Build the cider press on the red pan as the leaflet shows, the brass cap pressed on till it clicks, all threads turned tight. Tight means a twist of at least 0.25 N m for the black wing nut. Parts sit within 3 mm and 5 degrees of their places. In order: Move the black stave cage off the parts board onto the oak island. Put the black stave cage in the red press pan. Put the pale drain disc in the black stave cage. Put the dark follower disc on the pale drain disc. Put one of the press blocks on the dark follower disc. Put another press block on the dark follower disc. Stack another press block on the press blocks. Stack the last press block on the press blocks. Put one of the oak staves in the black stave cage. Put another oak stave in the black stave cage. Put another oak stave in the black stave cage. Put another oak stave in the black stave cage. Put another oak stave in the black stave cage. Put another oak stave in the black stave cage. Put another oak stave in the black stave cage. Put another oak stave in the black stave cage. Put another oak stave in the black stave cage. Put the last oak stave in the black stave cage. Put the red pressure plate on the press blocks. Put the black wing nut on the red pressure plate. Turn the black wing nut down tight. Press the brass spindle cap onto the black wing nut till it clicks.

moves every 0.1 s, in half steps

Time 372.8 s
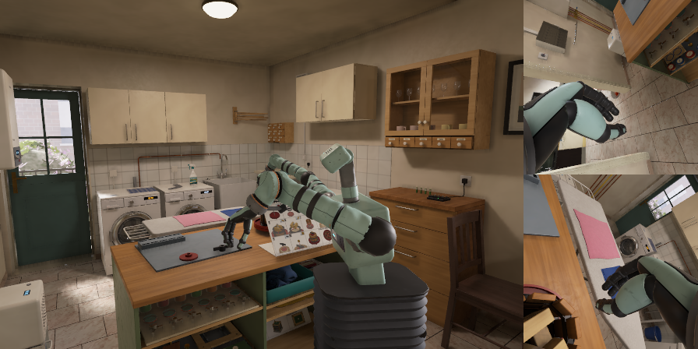C507 R500581757505599512413498550014t512525605i518552605m504553605e566562692 L479575465480593470586501449015t513474605i517446605m504447605e567560433

R459448424500516502500
R453472411498518504500
R451488407498520504500
R449498407498520502500
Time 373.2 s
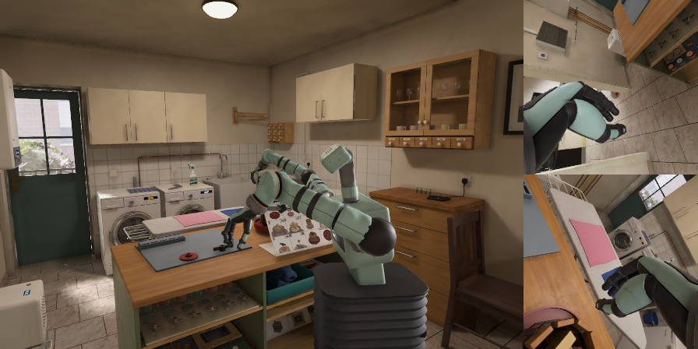C507 R489573739505599511421497561014t512525605i518552605m504553605e567560692 L479575464480593470586502449015t513474605i517446605m504447605e567560433

R447500407496518501500
R447498407496518503500
R449498407496520503500e449510490
R449496407496520503500
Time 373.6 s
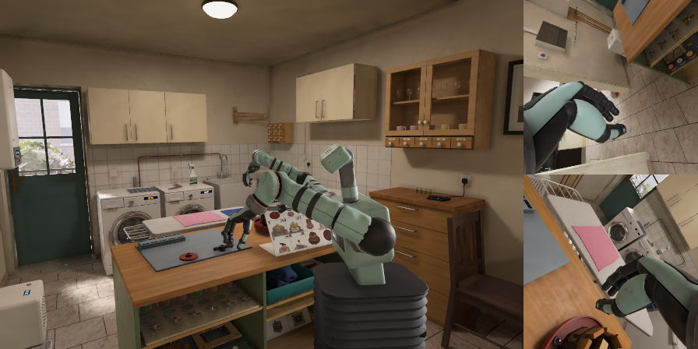C507 R477574719505600508431497573014t512525605i518552605m504553605e558562691 L479575464481593470586501449015t513474605i517446605m504447605e567560433

R449496407498518504500
R449498407498518502500
R449498409496520501500
R449498409496520503500
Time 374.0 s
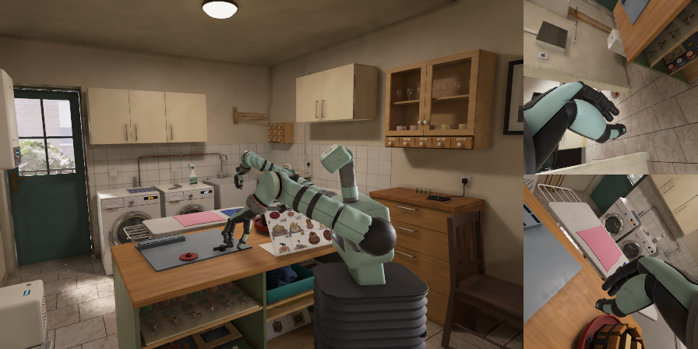C507 R465574698504600506443497582014t512525605i518552605m504553605e543564685 L479575464481593470586501449015t513474605i517446605m504447605e567560433

R449498407498520504500
R449498407498520502500
R451496409498518502500
R451496409498518504500
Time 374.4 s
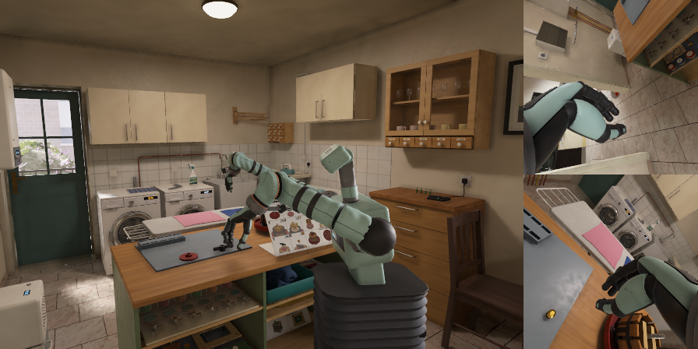C507 R453574678503600503456498590014t512525605i518552605m504553605e528562673 L479575464481593470586501449015t513474605i517446605m504447605e567560433

R449498407498520504500
R451500407498520504500
R453512411498518504500
R456528418498516502500
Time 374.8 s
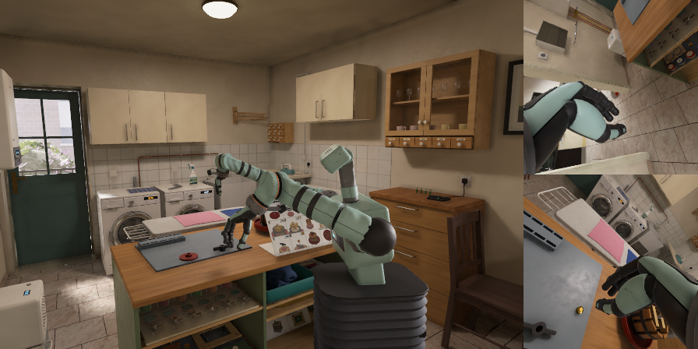C507 R441575657501600501470499595014t512525605i518552605m504553605e515559654 L479575464481593470586502449015t513474605i517446605m504447605e567560433

R466556435500514502500
R479580457500508504500
R490594481500504502500
R500596498
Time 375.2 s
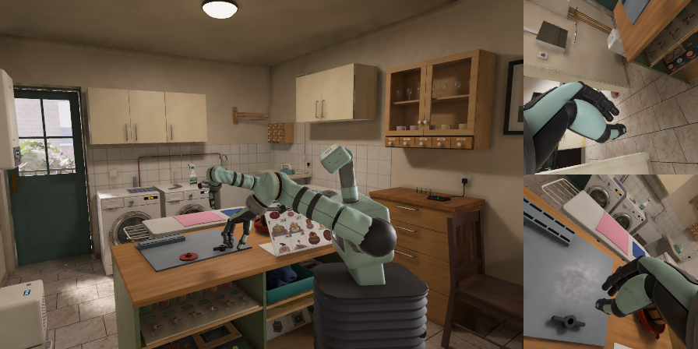C507 R435592647500600501477499597014t512525605i518552605m504553605e510566646 L479575464481593470586502449015t513474605i517446605m504447605e567560433

R506580503
R506556503
R504528500
hold
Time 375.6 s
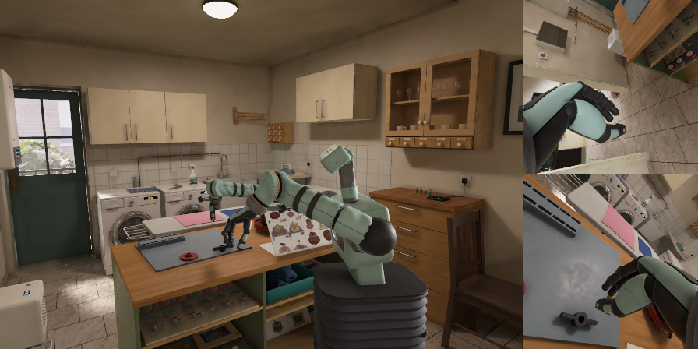C507 R435605647500600501477499597014t512525605i518552605m504553605e510573650 L479575464480593470586502449015t513474605i517446605m504447605e567560433

hold
hold
hold
hold
R503498504
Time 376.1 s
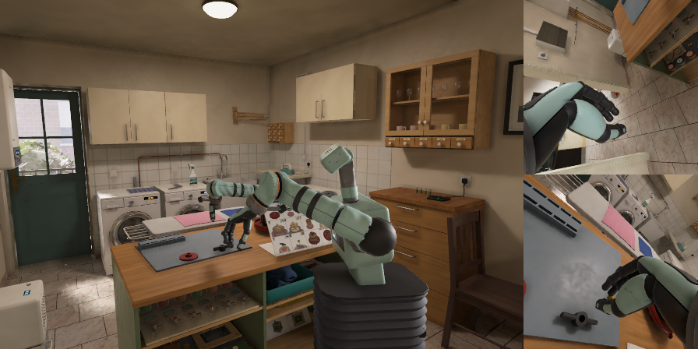C507 R435605647500600501477499597014t512525605i518552605m504553605e510573650 L479575464480593470586502449015t513474605i517446605m504447605e567560433

hold
hold
hold
B503502500
B513508499
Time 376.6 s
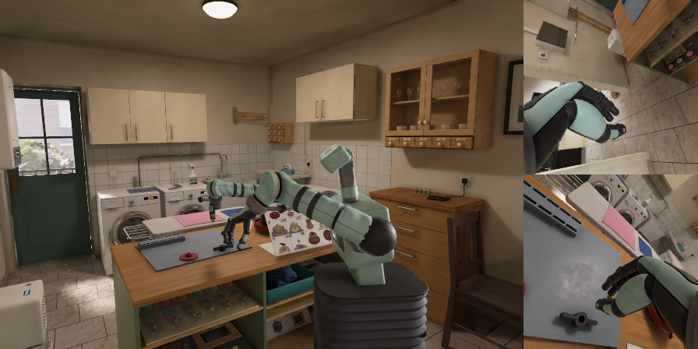C507 R435605647500600501477499597014t512525605i518552605m504553605e510573650 L479575464480593470586502449015t513474605i517446605m504447605e567560433

B527515499
B538521498
B544526498
R493500495500500500500 B546527498
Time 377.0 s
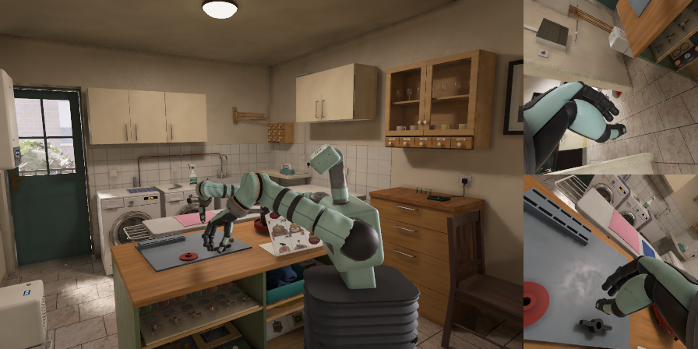C507 R420606639500600501478499597014t512525605i518552605m504553605e495574640 L463575456480593470586501448015t513474605i517446605m504447605e551560424

B543524498
B534520498
B522513499
R517492508
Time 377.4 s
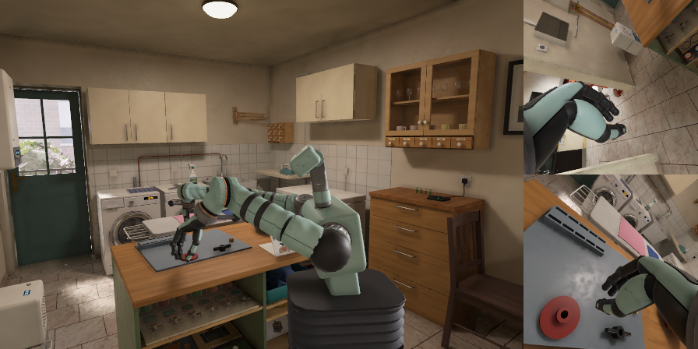C507 R404606630500600501478499598014t512525605i518552605m504553605e482573633 L446576446481594471585501448015t513474605i517446605m504447605e536560415

hold
hold
hold
hold
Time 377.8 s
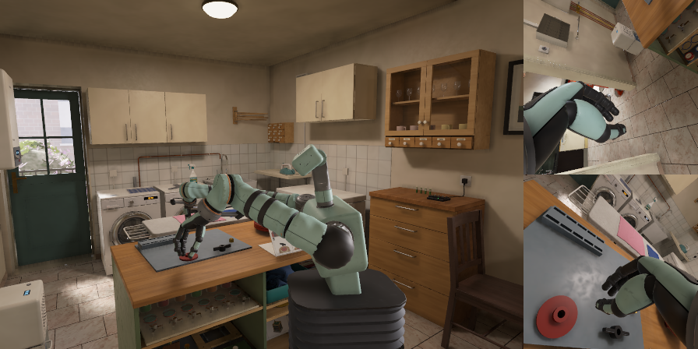C507 R406605631499600500478500598014t512525605i518552605m504553605e481573633 L448574447480593470585502448015t513474605i517446605m504447605e536560415

hold
hold
hold
hold
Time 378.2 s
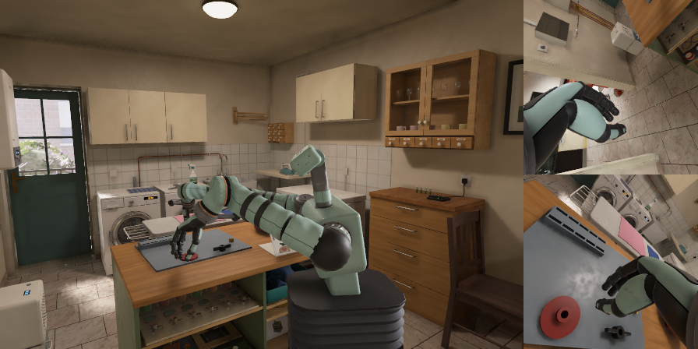C507 R405605630500600501478499598014t512525605i518552605m504553605e481573633 L447575446480593470585502448015t513474605i517446605m504447605e536560415

hold
R504522500t501497500i500503501m500503500
R502548498t501492500i500509501m500509500
R502566498t500487500i500514500m500514500
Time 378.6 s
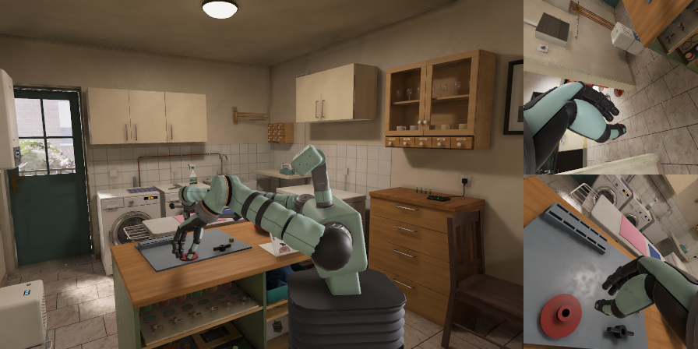C507 R406611630500600501478499598021t513522605i518556606m504556605e481576633 L447575447480593470585502448015t513474605i517446605m504447605e535560415

R504578499t500488500i500513500m500512500
R506580497498500500500
R506576499
R506562499
